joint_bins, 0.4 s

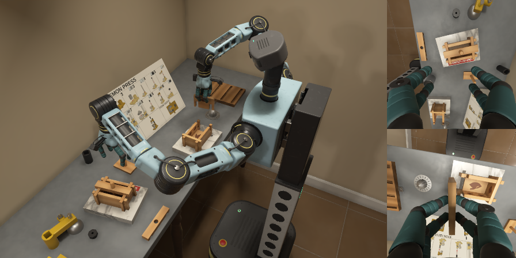R joints 131 39 -115 117 -61 79 150, 386 -112 208, 0 1 -100, -15 99 1, 5, tips 18 -10 130, 19 12 130, -19 11 131, -19 -10 130. L joints 113 69 -88 84 -84 114 16, 462 431 283, 0 0 -100, 100 -1 0, 70, tips 19 43 131, 19 -43 131, -19 -43 131, -19 43 131. Torso joints 662. Base. Camera -170 977 1113, 37 -65 -67, -88 -48 -1

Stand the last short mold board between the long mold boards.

120 110 121 136 117 105 168 0 128 128 128 128 128 128 128 128 128 128 128 128 128 128 128 128 128 128 128 158 128 128 128 128 128 128 128 128 128 128 128 128 128 128 128 128
